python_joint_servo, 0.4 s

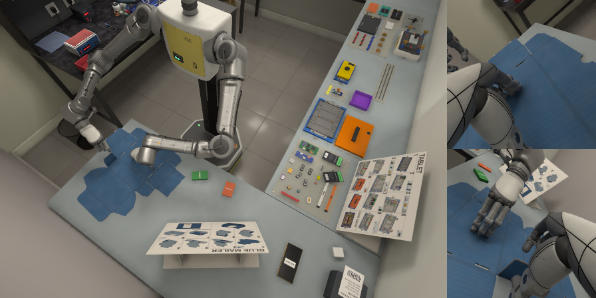R joints 37 44 -38 95 89 -59 -44, 638 -163 90, 5 21 -98, 21 95 21, 26, tips 15 21 123, 17 80 124, 7 47 81, -11 43 71. L joints 46 33 -62 96 75 -54 -34, 564 7 16, 2 -3 -100, 5 100 -3, 104, tips 9 11 132, 25 -112 135, 6 -113 135, -11 -113 131. Torso joints 808. Base. Camera 754 657 1092, -40 -28 -87, -57 82 0
right.servo_j([0.646, 0.776, -0.655, 1.656, 1.561, -1.024, -0.775])
right.gripper.move(0.026)
right.move_thumb(0.015, 0.021, 0.123)
right.move_index(0.017, 0.080, 0.124)
right.move_middle(0.007, 0.047, 0.081)
right.move_ring(-0.011, 0.043, 0.071)
left.servo_j([0.806, 0.572, -1.090, 1.681, 1.314, -0.946, -0.595])
left.gripper.move(0.104)
left.move_thumb(0.009, 0.011, 0.132)
left.move_index(0.025, -0.112, 0.135)
left.move_middle(0.006, -0.113, 0.135)
left.move_ring(-0.011, -0.113, 0.131)
torso.move(0.808)
base.move(0.000, 0.000, 0.000)

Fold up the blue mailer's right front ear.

right.servo_j([0.471, 0.895, -0.652, 1.903, 1.513, -0.947, -0.704])
right.move_index(0.016, 0.080, 0.124)
right.move_middle(0.006, 0.047, 0.081)
left.servo_j([0.800, 0.550, -1.105, 1.636, 1.314, -0.941, -0.608])
left.move_thumb(0.010, 0.006, 0.133)
left.move_middle(0.002, -0.116, 0.137)
torso.move(0.807)
